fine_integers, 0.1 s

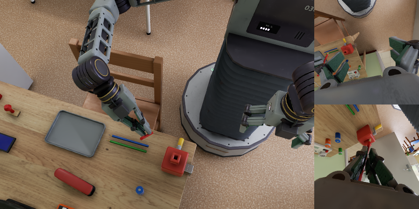R 551 -329 210, 19 66 -73, -70 61 37, 7. L 508 -11 360, 0 0 -100, 0 100 0, 112. Camera 794 -199 987, -39 -13 -91, -32 95 0
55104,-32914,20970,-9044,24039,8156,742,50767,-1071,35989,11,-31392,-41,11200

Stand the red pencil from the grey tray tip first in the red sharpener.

55973,-28313,20995,-12440,21028,6814,2,50753,-1069,36000,13,-31405,-18,11200
